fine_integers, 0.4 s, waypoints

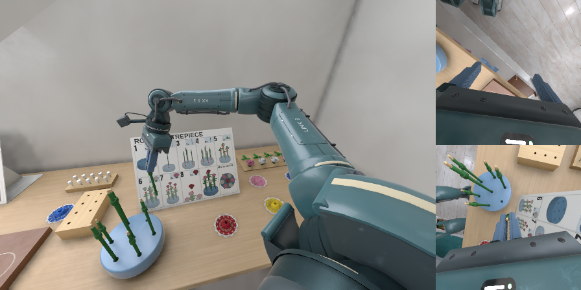R 507 -150 236, 4 37 -93, 100 -8 1, 7. L 338 331 235, 0 0 -100, 0 100 0, 110. Base. Head -43 30. Camera 96 -61 523, 64 -59 -50, -68 -73 0
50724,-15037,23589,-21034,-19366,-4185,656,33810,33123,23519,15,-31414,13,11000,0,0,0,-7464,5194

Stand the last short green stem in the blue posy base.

47951,-10947,19517,-20323,-19959,-3981,43,33814,33091,23516,14,-31418,10,11000,8,12,-1,-7449,5196
